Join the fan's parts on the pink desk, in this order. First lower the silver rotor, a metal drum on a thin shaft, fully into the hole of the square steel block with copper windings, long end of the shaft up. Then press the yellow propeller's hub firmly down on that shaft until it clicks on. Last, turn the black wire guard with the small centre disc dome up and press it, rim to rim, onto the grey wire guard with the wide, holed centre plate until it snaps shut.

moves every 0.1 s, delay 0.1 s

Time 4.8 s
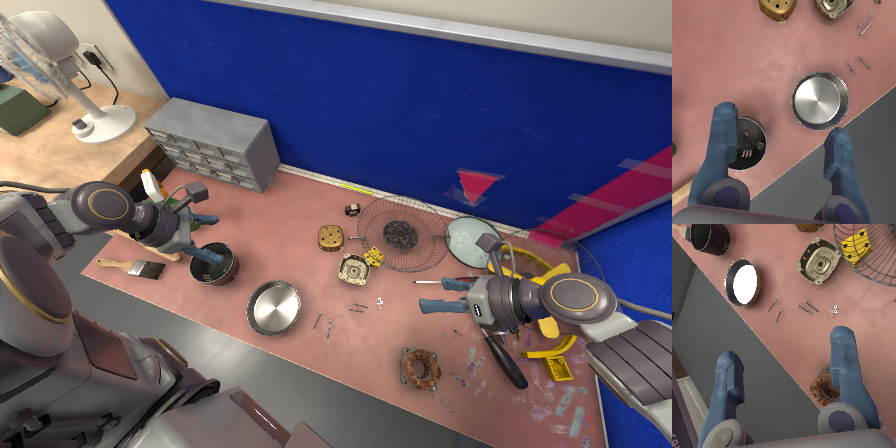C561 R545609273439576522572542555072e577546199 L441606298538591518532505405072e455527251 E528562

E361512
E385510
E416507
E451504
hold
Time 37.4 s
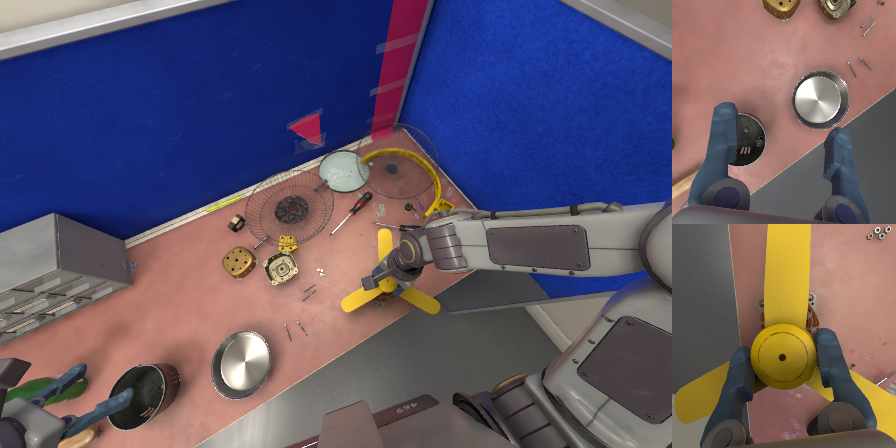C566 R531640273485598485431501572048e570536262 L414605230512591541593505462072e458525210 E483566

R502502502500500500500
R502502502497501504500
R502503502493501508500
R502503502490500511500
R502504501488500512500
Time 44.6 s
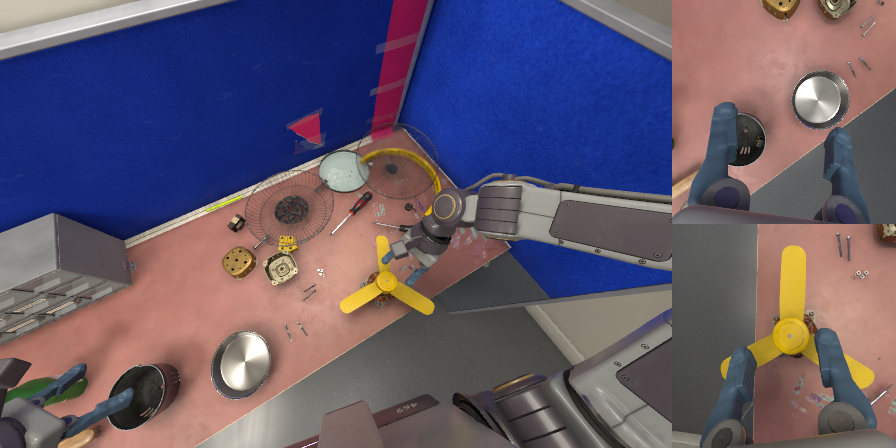C566 R534624276465586464431501572049e587538257 L414605230512591541593505462072e458525210 E483566

hold
R500498500 L500498500
R500491500e499491500 L500491500e500491500
R500482500e499482500 L500482500e500482500
R500477500e499475501 L500477500e499475501
R500478500e499477501 L500478500e499476501
R500485500e499484501 L500485500e499483501
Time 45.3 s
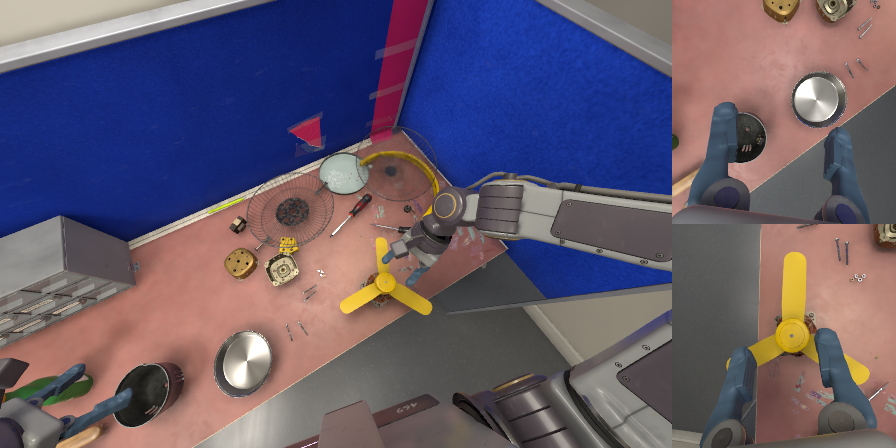C566 R534622277465586464430502572049e587536257 L414603231511591541593505463072e458524211 E483566

hold
R500498500
hold
hold
B503497504
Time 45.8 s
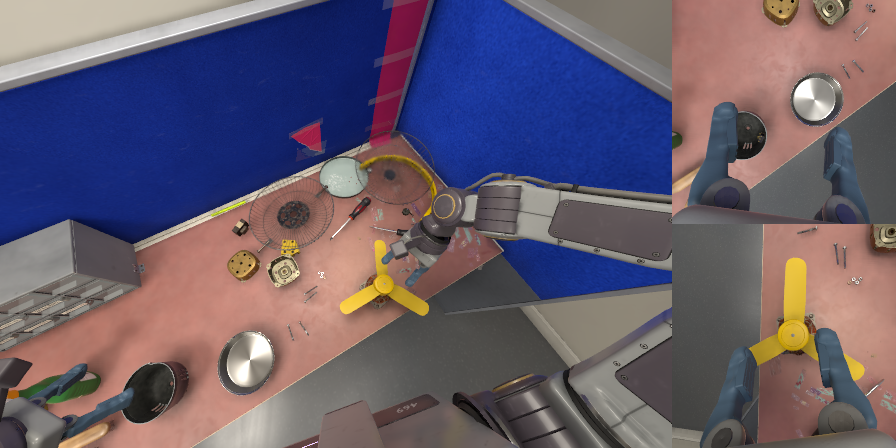C565 R532623277465586464430502571049e585536258 L413604230511591541593505463072e457524211 E483566

B511490516
B523480532
B534471547
B542465556
B545464560
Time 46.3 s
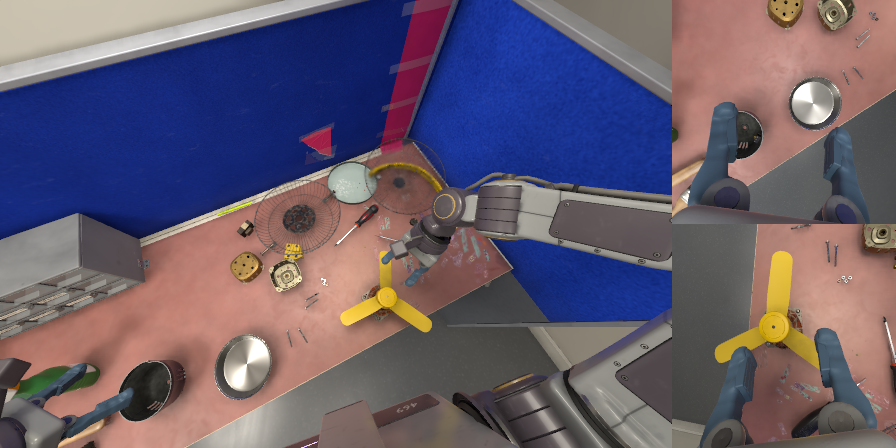C566 R534625280466586463429502570049e587538262 L415606232511591541593505465072e460526213 E483566

B543465558
B536470550
B527477538
B515487521
hold
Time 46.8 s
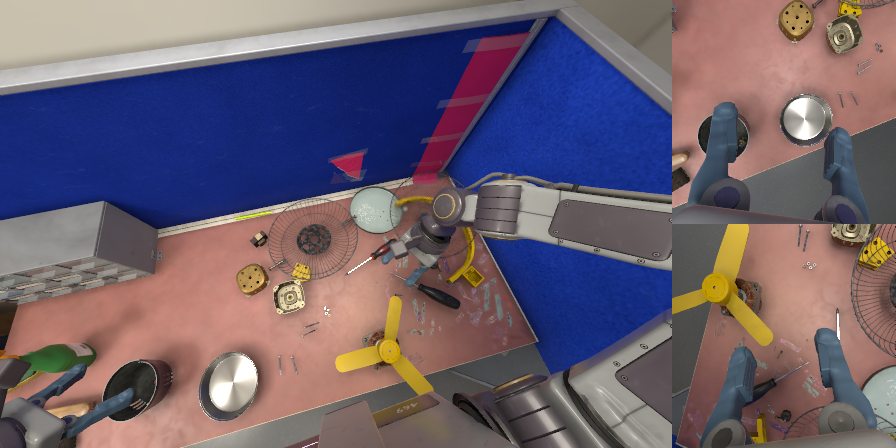C567 R534625279465586464430502571049e587538260 L415606232511590541593505463072e459526212 E483566

hold
hold
hold
hold
hold
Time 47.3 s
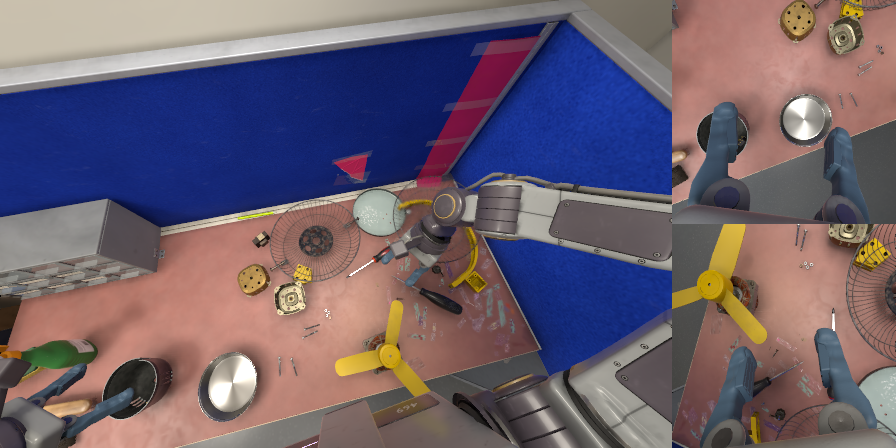C567 R534625278465586464431502572049e587538258 L414606232512591541593505462072e459526212 E483566

R504504505503510497500
R508509510506521495496
R511512514508528493500
R511512515509530492494
R511512515509530491500
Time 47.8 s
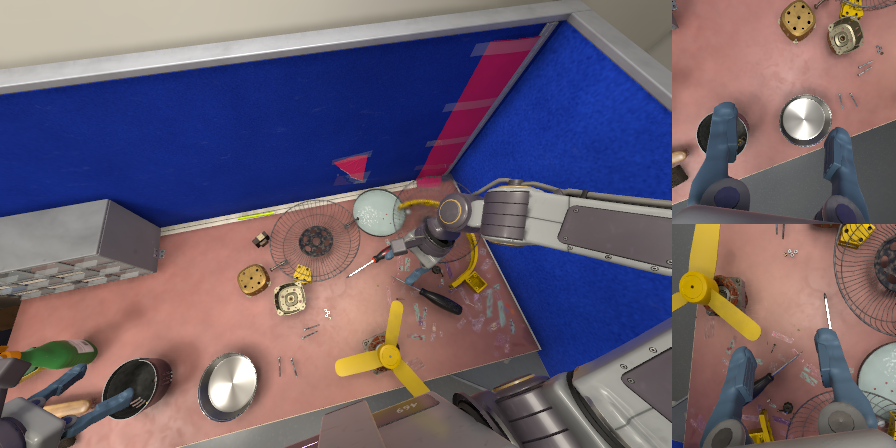C567 R537627280463590476446500584049e589538256 L414606232512591541593505462072e459526212 E483566

R512512515510531491500
R513512514510532491500
R513511515510534491496
R513511515511535491500
R513512515511536491500
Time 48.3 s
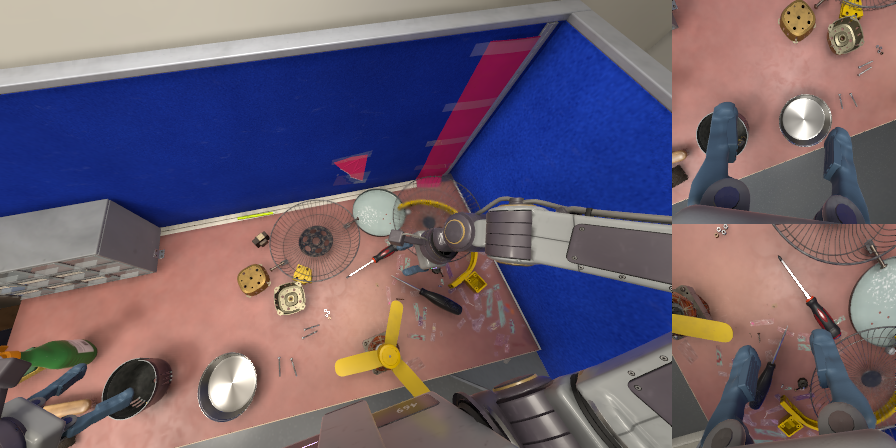C567 R542632287471596505491492599040e589536254 L414606232512591541593505462072e459526212 E483566

R513513514511534491500
R513514514510532491496
R513517514509528492500
R514520513508525493500
R513525513507522494500
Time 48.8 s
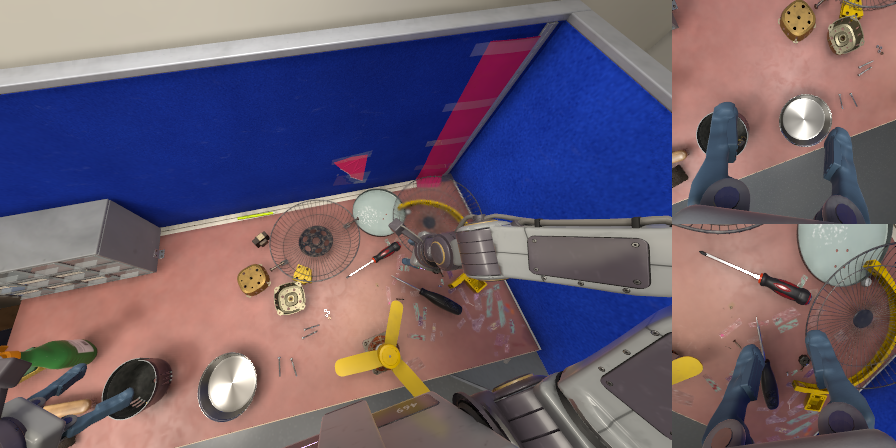C567 R548639293494595529538475589035e576534258 L414606232512591541593505462072e459526212 E483566

R513530512506520495500
R513536512505517496500
R513541512505516496500
R513545512505516495500
R513545511505516495500
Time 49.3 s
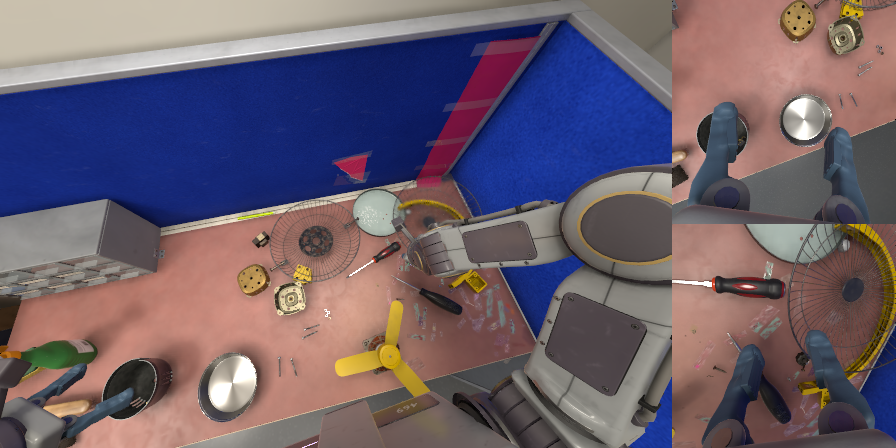C567 R554652299511592537560464572035e563544271 L414606232512591541593505462072e459526212 E483566

R509532508503512497500
hold
R502504501
hold
hold
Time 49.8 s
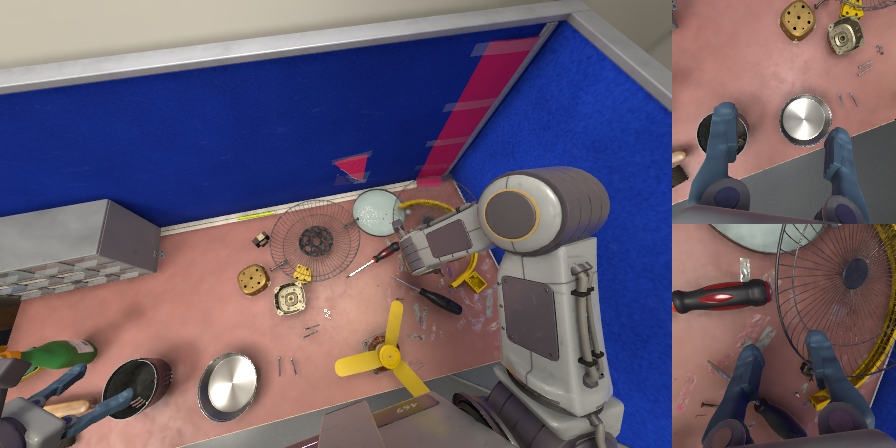C567 R557665302521590539569459560035e555556279 L414606232512591541593505462072e459526212 E483566

R502514505
R505527510501500499500
R506533512
R505529512
R505524510
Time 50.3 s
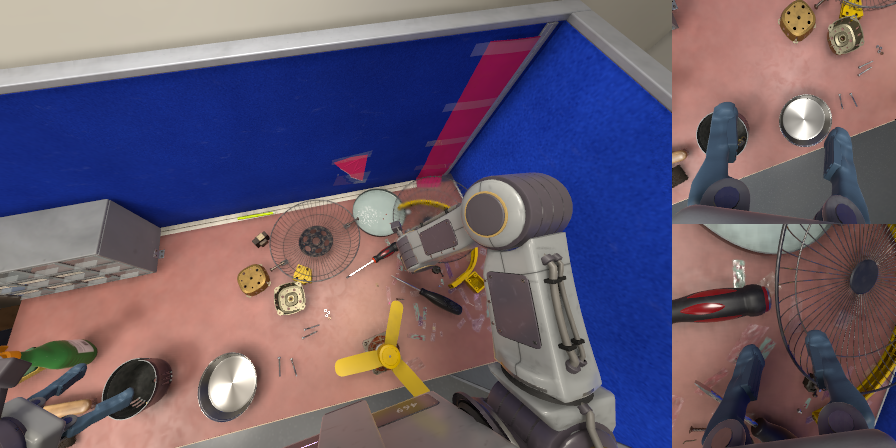C567 R558673305521590539568458560035e555563283 L414606232512591541593505462072e459526212 E483566

R505520509
R503513505
R501506502
hold
R500500500500500500464
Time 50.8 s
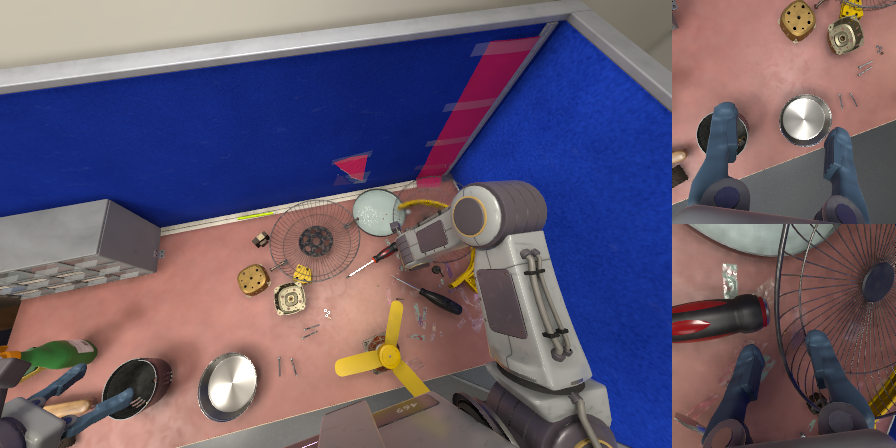C567 R560680308521589539568458560035e555570285 L414606232512591541593505462072e459526212 E483566

hold
hold
hold
hold
hold
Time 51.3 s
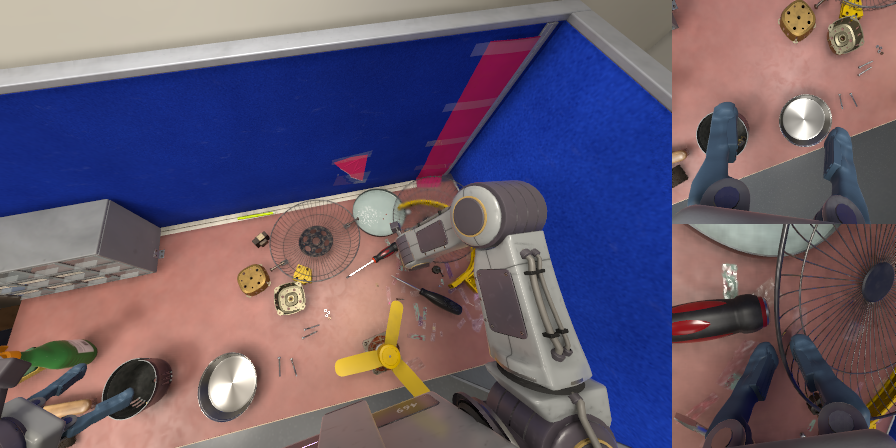C567 R560680308521589539568458560007e555570285 L414606232512591541593505462072e459526212 E483566

hold
hold
hold
hold
hold
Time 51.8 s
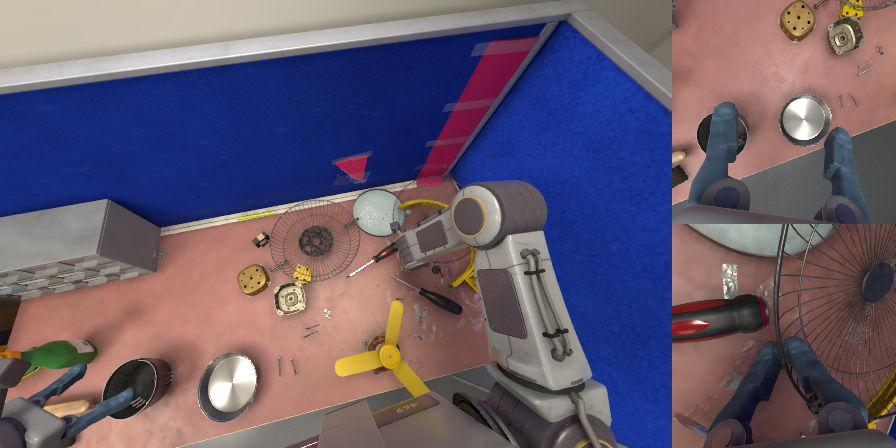C567 R560680308521589539568458560001e555570285 L414606232512591541593505462072e459526212 E483566

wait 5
R500489500
R500476500
R498464498
R497457497500500500500
R495452496
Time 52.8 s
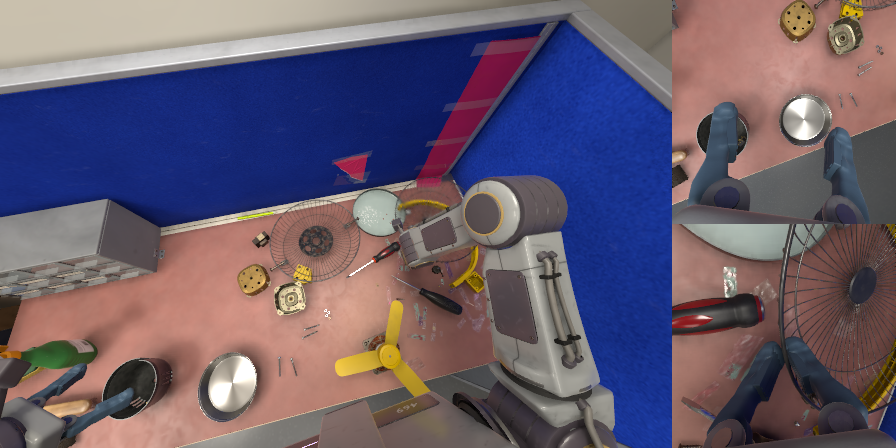C567 R560673308521590539568458560001e557564283 L414606232512591541593505462072e459526212 E483566

R494448495
R493447495500500500500
R492447495500500501500
R490450496499501503500
R487453498498502505500
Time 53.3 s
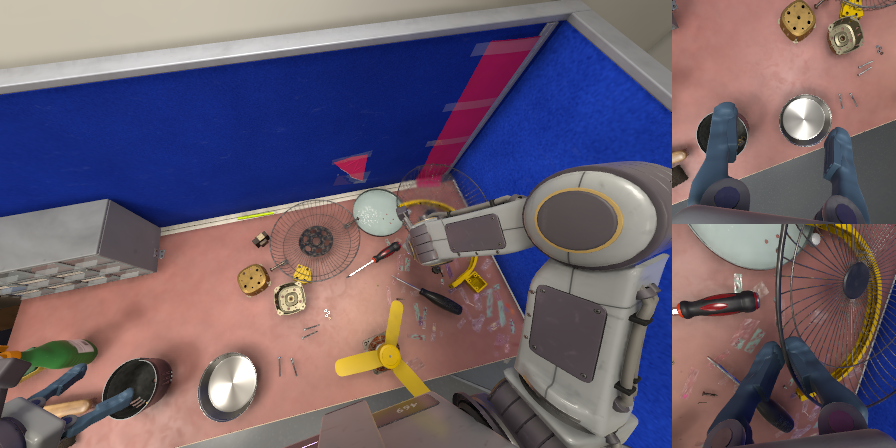C567 R557651306520590539569459560001e561544272 L414606232512591541593505462072e459526212 E483566

R484456500497503509500
R481459502497503512500
R478461504496504515500
R476464505494505518500
R474465506493505520500
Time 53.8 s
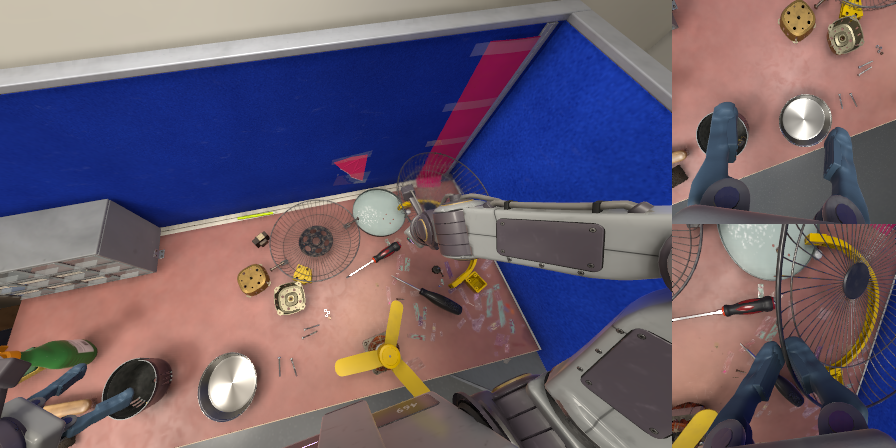C567 R550632305508594533576473559001e570533258 L414606232512591541593505462072e459526212 E483566

R474466506493505521500
R473466507494505520500
R473466507494505520500
R473466507494505519500e524509501
R474468506494505519500e526514506
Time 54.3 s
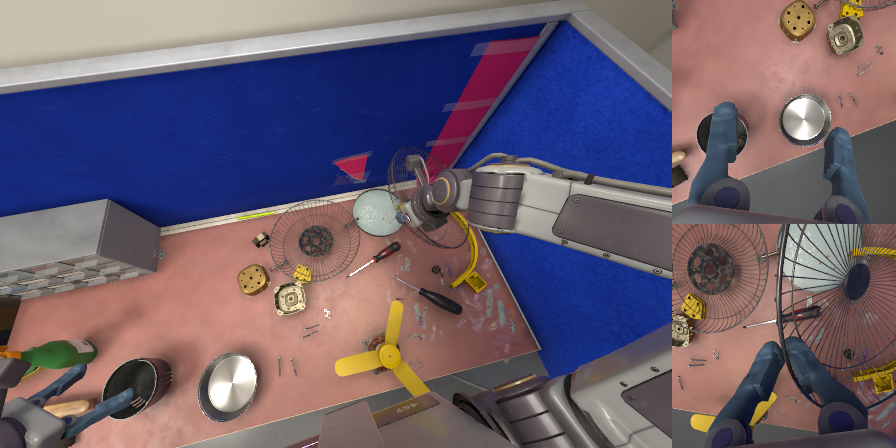C567 R538617308480595523584504553001e582533254 L414606232512591541593505462072e459526212 E483566

R474470506495505518500e524517510
R474473506495505517500e520518511
R474476505495505518500e517519513
R474479505494505518500e516521514
R475482505494505519500e516523515
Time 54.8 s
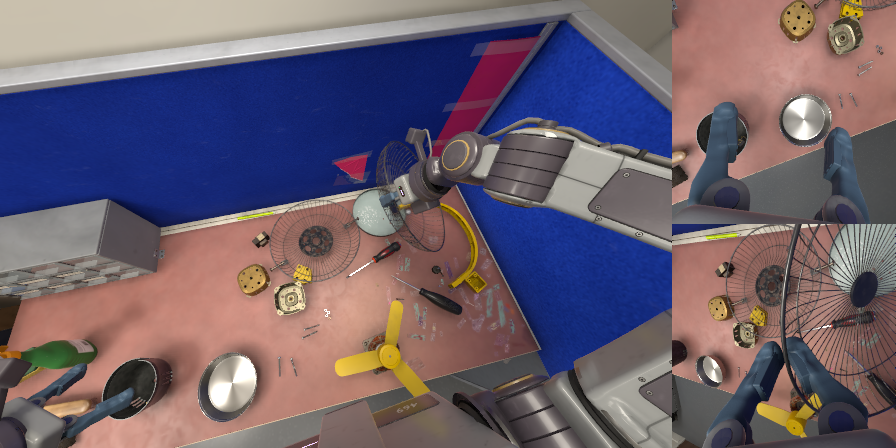C567 R526604310456588517583533545001e592540257 L414606232512591541593505462072e459526212 E483566

R475485504493505519500e515526516
R475488504493505520500e515527515
R476489504493505521500
R476491504493505522500
R475493503493506523500e512531514
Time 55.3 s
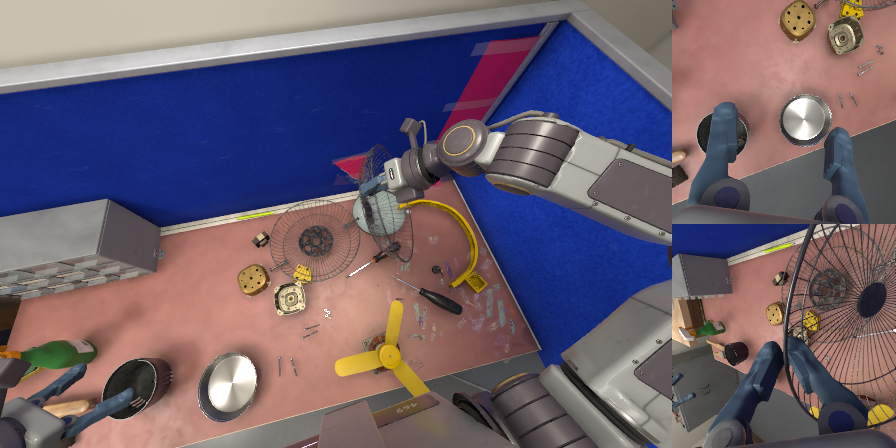C567 R515597312433573512572561534001e598551264 L414606232512591541593505462072e459526212 E483566

R474495502493506524500e513544518
R475497502492506524500e512554520
R476497503492506524500e508559519
R477498504492506524500e504559516
R477499504493506523500e499555513
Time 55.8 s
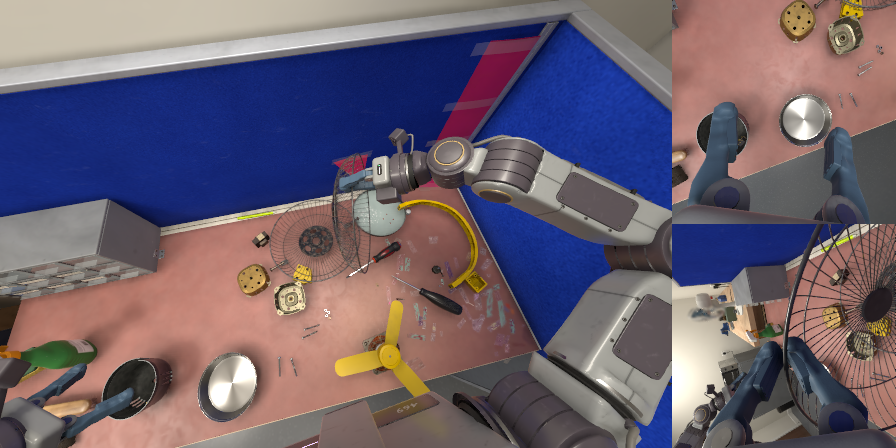C567 R504595313412547512548585520001e603570272 L414606232512591541593505462072e459526212 E483566

R478499503493506522500e497549510
R477499503493506521500e492543508
R477499503493505521500e489539507
R477499503493505522500e489535505
R477499503493505522500e486532505
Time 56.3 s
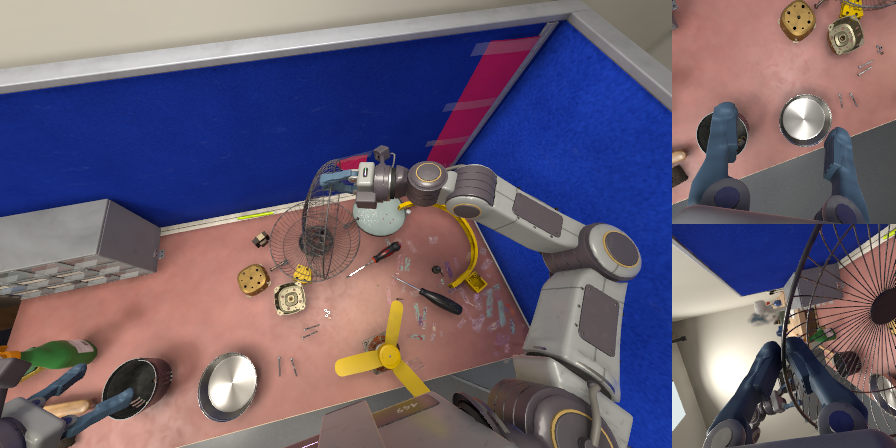C567 R494594315403518517519598506001e601591277 L414606232512591541593505462072e459526212 E483566

R478499503492506522500
R479498503493506520500
R486499502495504514500
hold
hold
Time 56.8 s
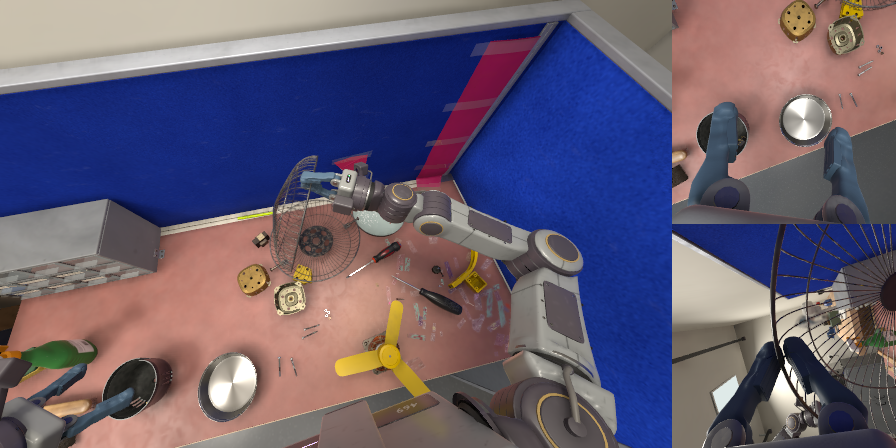C567 R484594316403490524489599495001e594603279 L414606232512591541593505462072e459526212 E483566

R500500500500500501500
hold
hold
R497512504500502503500
R495525509501504506500
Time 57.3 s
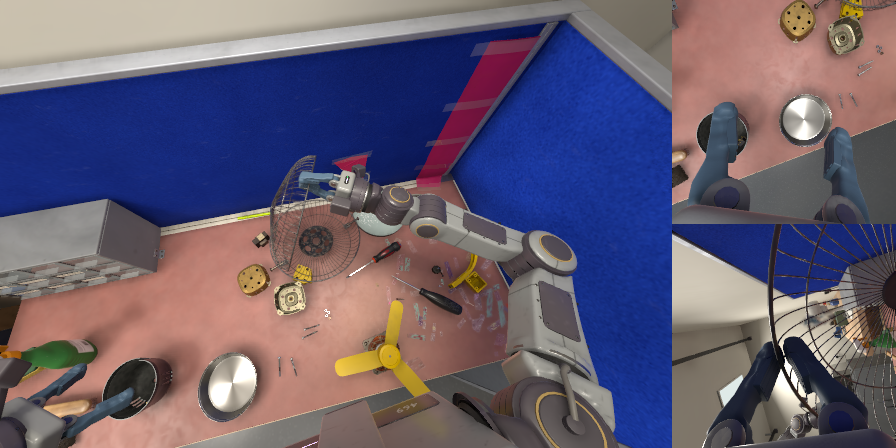C567 R484594316404488525487599495001e593604279 L414606232512591541593505462072e459526212 E483566

R493535512501506508500
R493537512501507509500
R493535511501506509500
R494533509501505507500
R496528506501504505500
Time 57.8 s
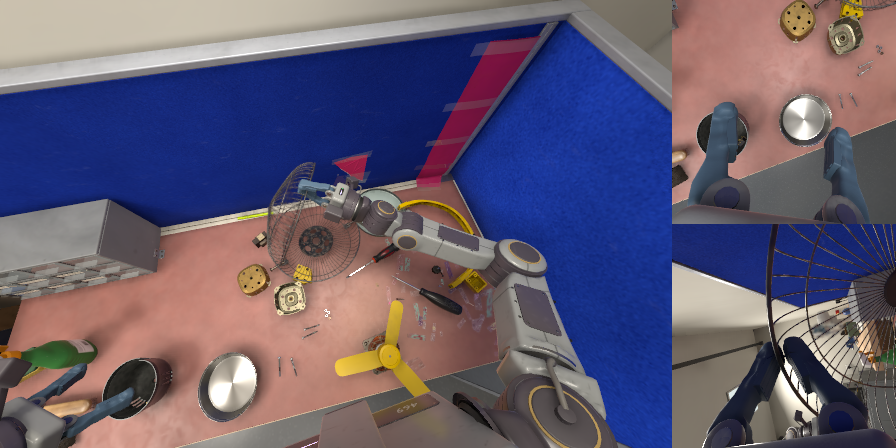C567 R482607321408478532476597497001e587614278 L414606232512591541593505462072e459526212 E483566

R500524502
R506521498499501499500
R513520496498500494500
R520522494497499489500
R526523493496498485500
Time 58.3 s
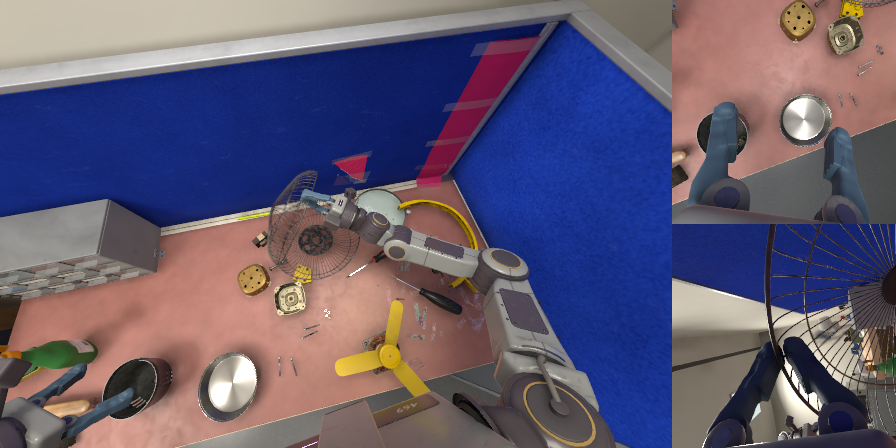C567 R483618322409476535474597498001e586620275 L414606232512591541593505462072e459526212 E483566

R529524491496498484500
R531524491496497483500
R530526491496497483500
R529529490494496482500
R529531489494496481500
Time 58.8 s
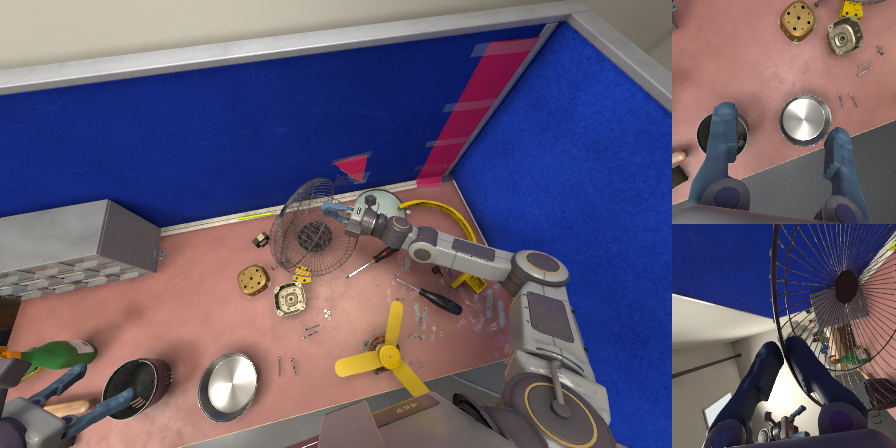C567 R495627318406497533495600494003e599613272 L414606232512591541593505462072e459526212 E483566

R526531490494496482500
R517523493496497486500
R508513496
hold
R499504499498499497500
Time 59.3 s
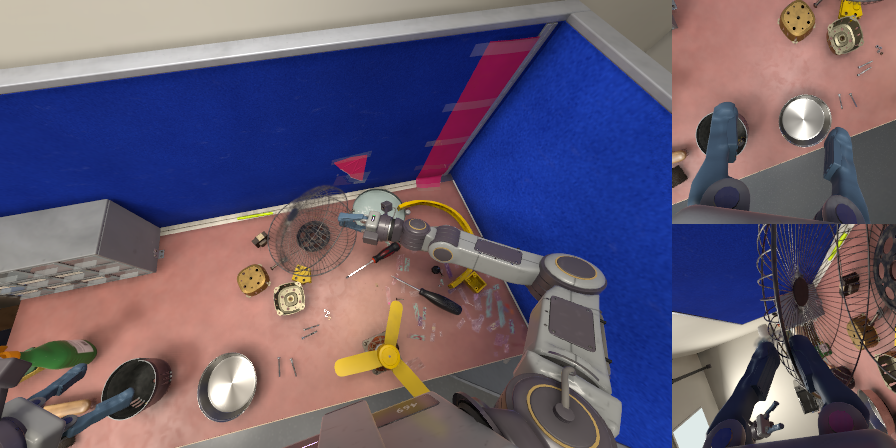C567 R505637315406516529514598489009e606608269 L414606232512591541593505462072e458526212 E483566

R499502499
hold
R499504500498499496513
R502511503497498490500
R506518507496496485519
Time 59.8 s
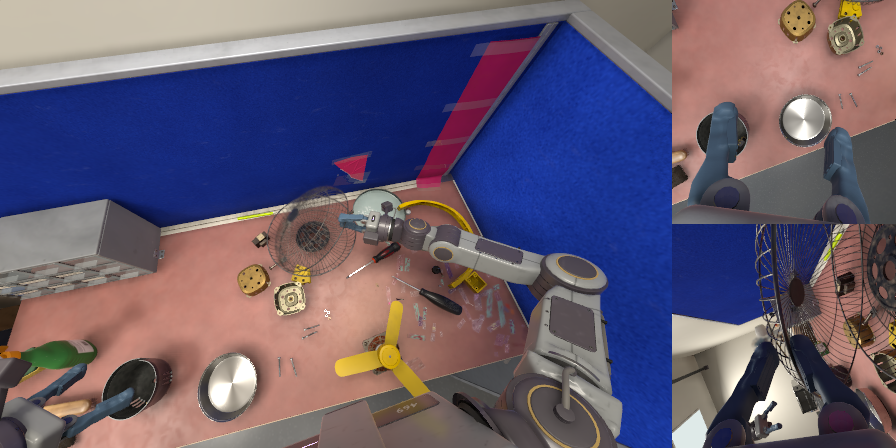C567 R505638315406519528516598488012e606607269 L414606232512591541593505462072e459526212 E483566

R510519506496495486500
R513518502496494490511
R513517497497495493500
R513517496498497494516
R512519495498499493500e503501497
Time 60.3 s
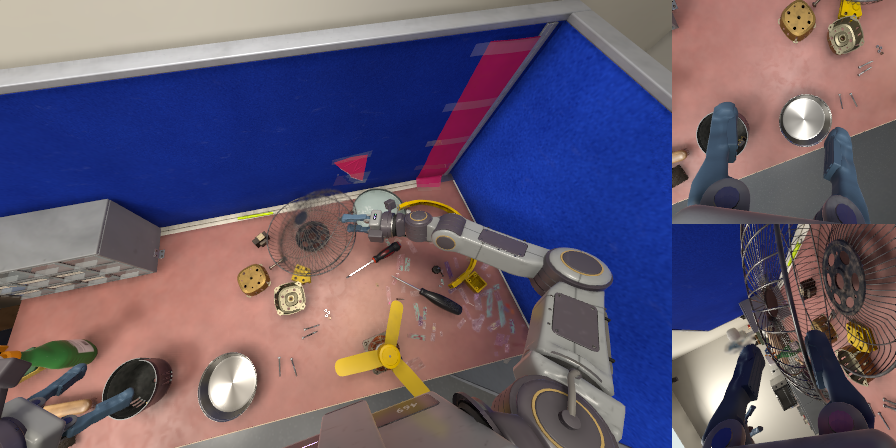C567 R509646316409535520533593485036e605604271 L414606232512591541593505462072e459526212 E483566

R512522495498500492527e502504497
R510522495498500493500
R508522496498499494517
R506520497499499495500
R505518498
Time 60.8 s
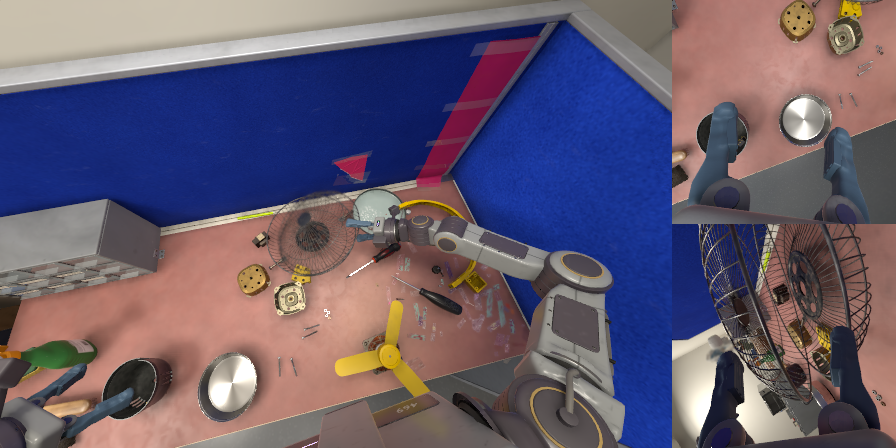C567 R514655314412545518542589482072e606605269 L414606232512591541593505462072e459526212 E483566

R504517497500500499500
R505516497500501503500
R506514497501501505500
R507513497502501507500
R509510497502501507500
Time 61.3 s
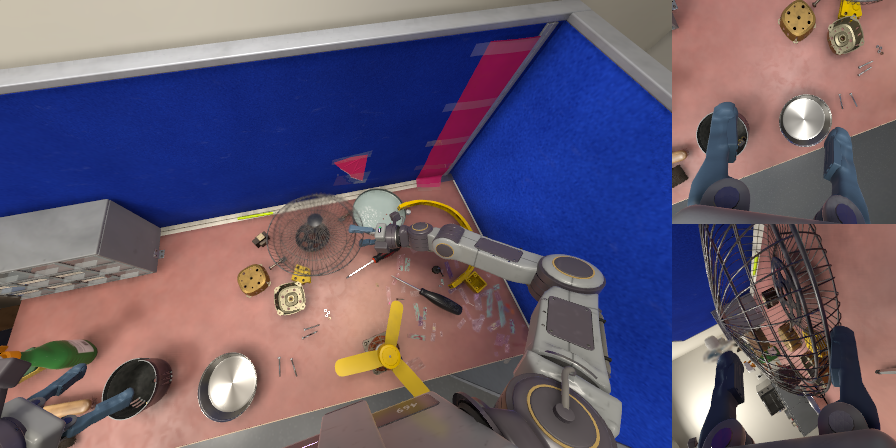C567 R516662313412543518540590483072e606608269 L414606232512591541593505462072e459526212 E483566

R511507497502500507500
R515503497502500506500
R518499496501500505500
R518495496501501504500
R516492496501501504500
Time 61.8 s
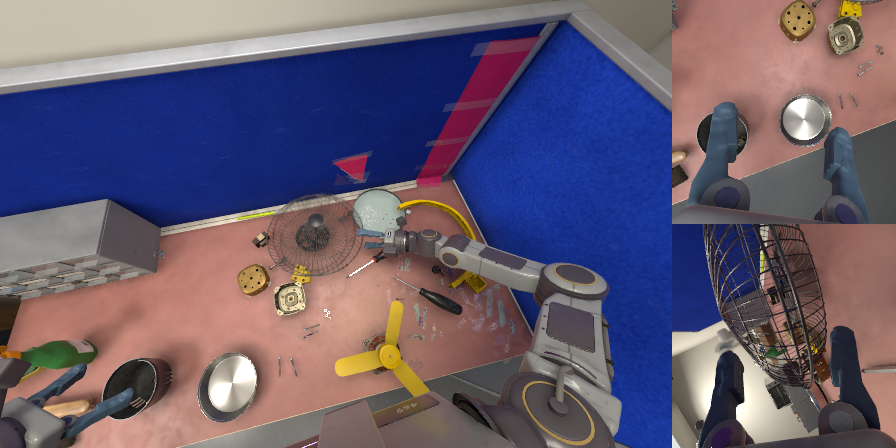C567 R522664311408534520532594485072e608610265 L414606232512591541593505462072e459526212 E483566

R510494498
R505497499
hold
hold
R500499510500498501500
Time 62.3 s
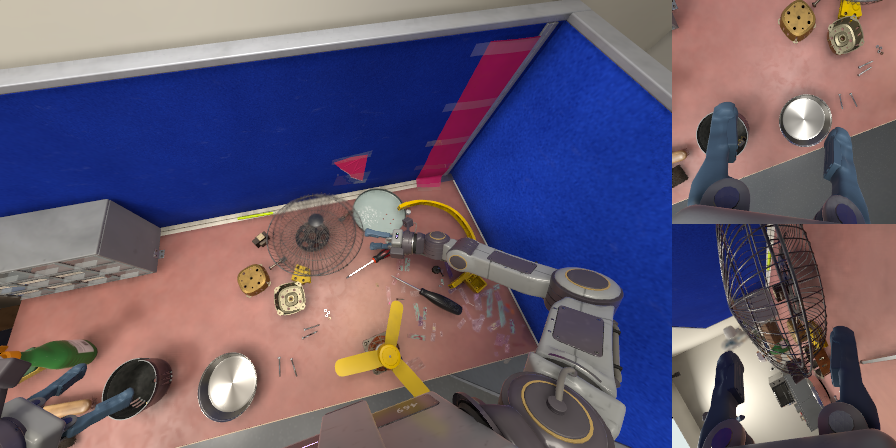C567 R525662310407531521529595485072e611608263 L414606232512591541593505462072e459526212 E483566

R499498520499497502500
R498497528499496502500
R498497530500496502500
R497498527500497502500
R495498525500498501500
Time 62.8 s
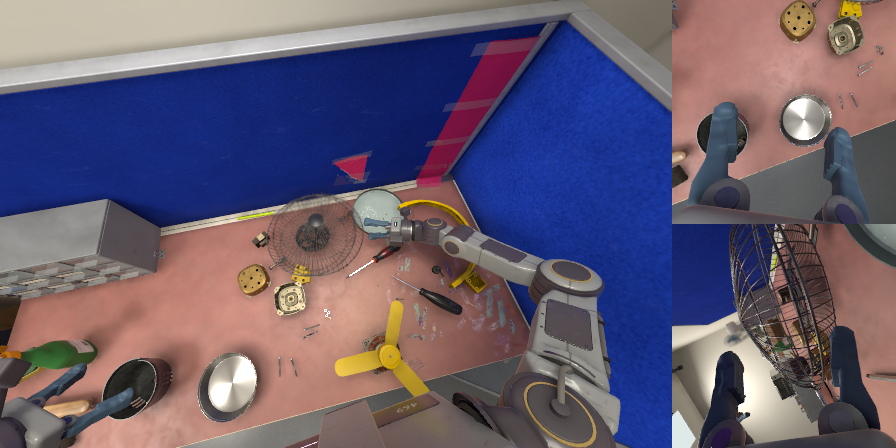C567 R525662320406529516527595486072e607610267 L414606232512591541593505462072e459526212 E483566

R493499523
R492498521
R492499515
R492499509
R492497504
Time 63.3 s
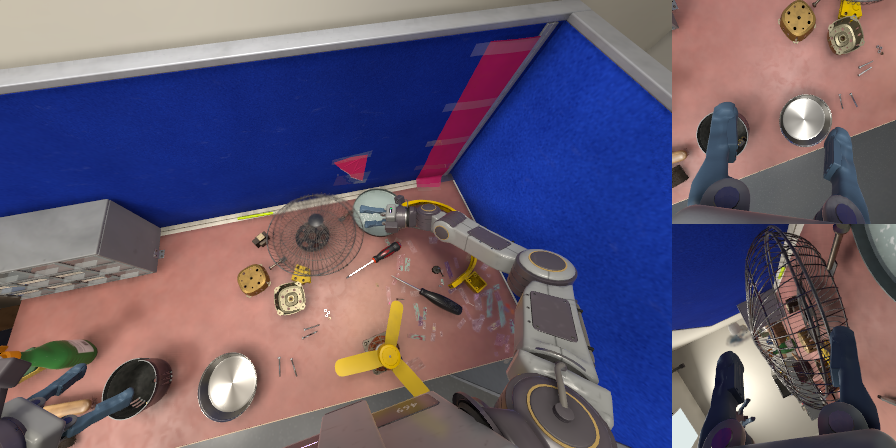C567 R522661329405528514526595486072e599612272 L414606232512591541593505462072e459526212 E483566

R492495502
R492494501
R491496501
R491498501
R492499501
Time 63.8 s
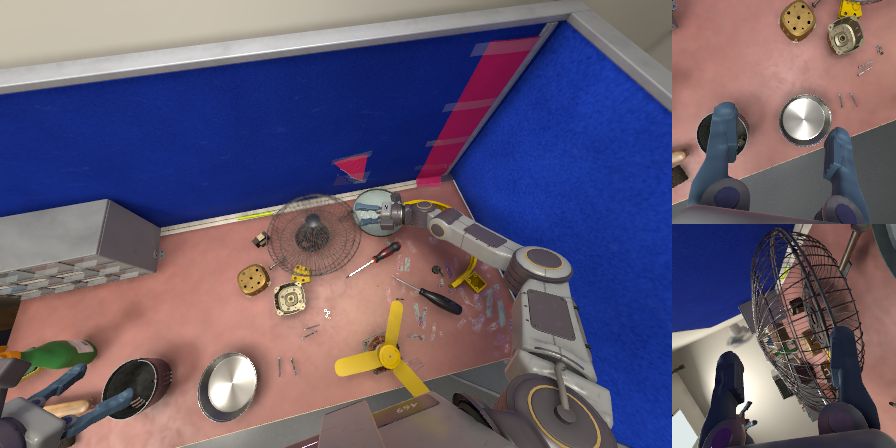C567 R518659330405529515527595486072e597611274 L414606232512591541593505462072e459526212 E483566

R498500501
R504500502
R506500501
hold
hold
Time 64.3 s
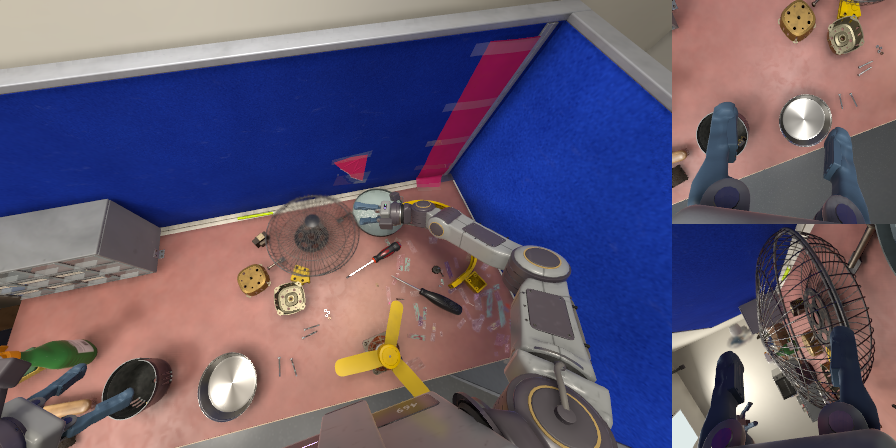C567 R518659330405529515527595486072e597611274 L414606232512591541593505462072e459526212 E483566

R500500500
hold
R501500499500500501500
R504502490500499504500
R506504480500498506500
R506506473500498506500
R502506474500499505500
